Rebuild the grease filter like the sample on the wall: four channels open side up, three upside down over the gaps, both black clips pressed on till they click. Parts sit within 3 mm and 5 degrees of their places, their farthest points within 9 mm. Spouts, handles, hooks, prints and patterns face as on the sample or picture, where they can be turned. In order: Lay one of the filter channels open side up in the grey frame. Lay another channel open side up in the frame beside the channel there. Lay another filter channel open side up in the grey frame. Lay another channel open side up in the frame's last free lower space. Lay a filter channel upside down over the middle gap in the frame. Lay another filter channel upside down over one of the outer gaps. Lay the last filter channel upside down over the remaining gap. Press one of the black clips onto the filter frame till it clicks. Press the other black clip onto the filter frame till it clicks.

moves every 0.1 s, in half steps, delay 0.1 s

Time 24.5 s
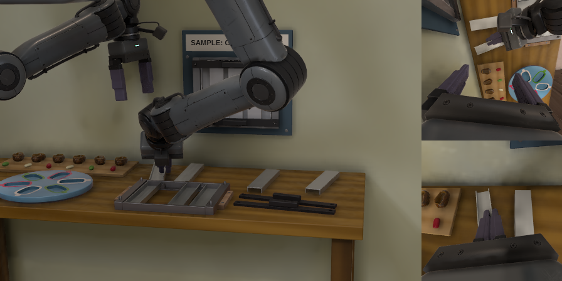C513 R471613657499570571600500501001e528545555 L455570659510599497449503414094e392548600

R500500500
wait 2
R500484500
R501464497498502501500
R504446483497506499500
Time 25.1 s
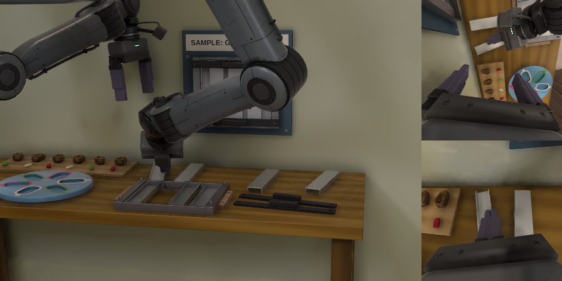C513 R471611657499570571600500501001e530545554 L455570659510599497449503414094e392548600

R507438463497510499500
R508458432496512501500
R512482410496512501500
R514498398496512500500
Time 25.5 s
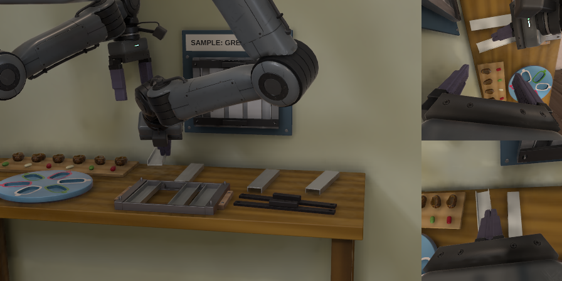C513 R473601646504572569600501493001e535542549 L455570660510599497449503414094e392548600

R514502398496512500500
R514504398497510499500e500500451
R513506401497510499500
R513512405497512499500
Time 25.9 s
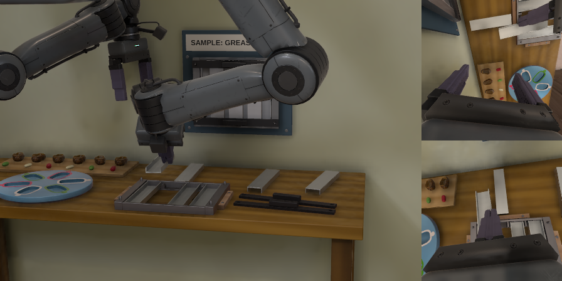C513 R476601623510574567599500485001e536541538 L455570660510599497449503414094e392548600

R512516416497510499500
R508524443498506501500
R504528473
R502518493
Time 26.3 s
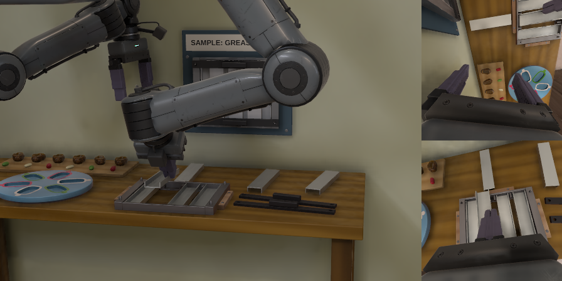C513 R478605608513575565598500479001e536540531 L455570659510599497449503414094e392548600

hold
hold
R500500500
R500502500
R500508500
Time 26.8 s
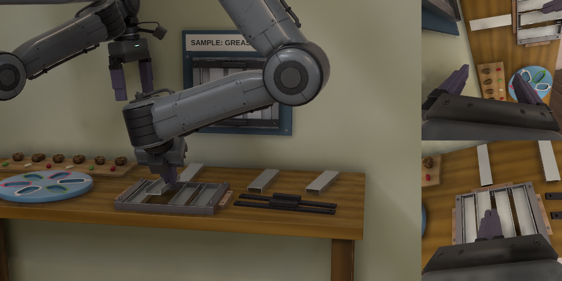C513 R479606607513575565598500479001e536540531 L455570659510599497449503414094e392548600

R501514502500502500500
R501518504
R500520504502500499500
R501518502506500498500
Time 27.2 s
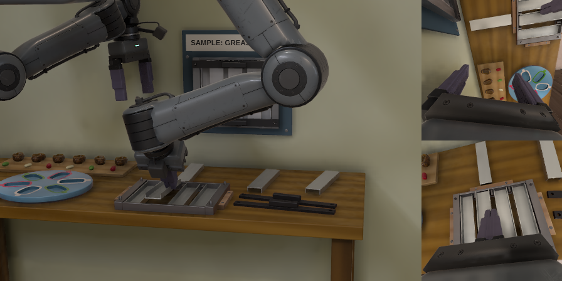C513 R479610608514575565598500478001e535541532 L455570659510599497449503414094e392548600

R500514500510500498507
R499510498510500498500
hold
R499500498502500499500
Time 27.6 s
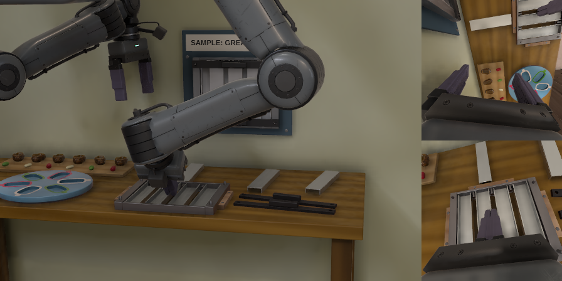C513 R479613608515571569598500479005e533542531 L455570659510599497449503414094e392548600

hold
hold
hold
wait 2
R500488500
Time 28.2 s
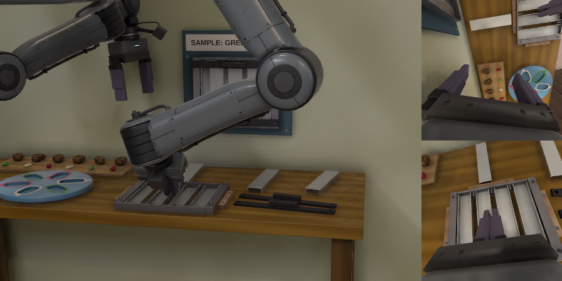C513 R479613608515570569598500479005e533542531 L455570659510599497449503414094e392548600

R501474502
R502462506
R503454514
R508458542
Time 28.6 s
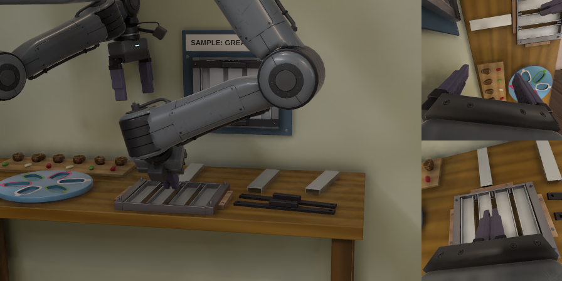C513 R479606609515570569598500478005e534541531 L455570659510599497449503414094e392548600

R512468570500500500540e512498542
R518484590500500500540
R517498594498500501540
R517506594498500501536
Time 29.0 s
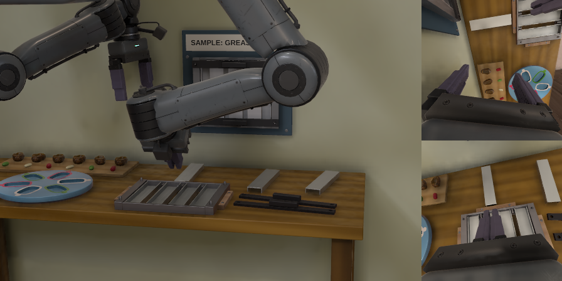C513 R482601624515571569598500478018e537541541 L455570660510599497449503414094e392548600

R516508592
R518516585
R515524571
R508528548
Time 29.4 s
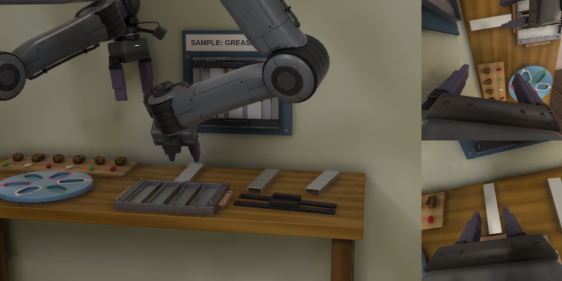C513 R486604644516571569598500478047e537541549 L455570660510599497449503414094e392548600

R505524528
R502514512
hold
hold
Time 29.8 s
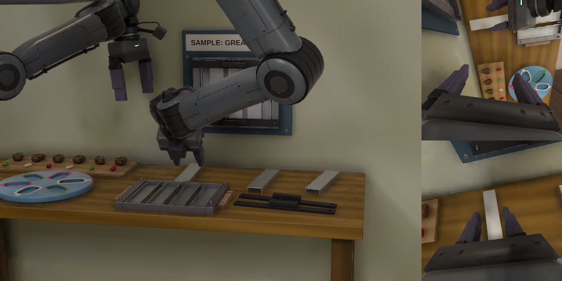C513 R487608650515571569598500478047e535542550 L455570659510599497449503414094e392548600

R500510506
R502522512500498500500
R502524512
R503520507500500500484
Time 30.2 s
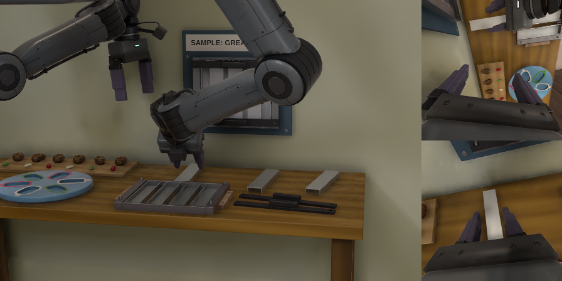C513 R487611651515571569598500479047e534543551 L455570660510599497449503414094e392548600

R500514504
R498508501
hold
hold
